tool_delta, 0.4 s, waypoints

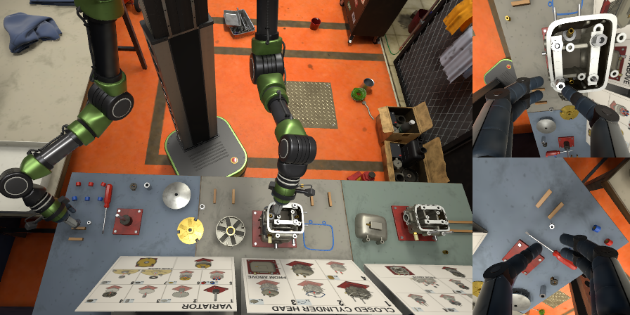R -520 950 189, 0 100 0, -74 0 67, 25, tips 0 -22 145, 12 20 147, -12 20 147. L 164 826 224, 0 100 0, -23 0 -97, 26, tips 0 24 146, 12 -19 147, -12 -19 146. Base. Camera 1080, 4 91 41, 100 -4 0

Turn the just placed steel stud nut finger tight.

R500501500500500500501t500500501i500500500m500500500 L499487501500500500485t500495498i500500500m500501500 B500500500
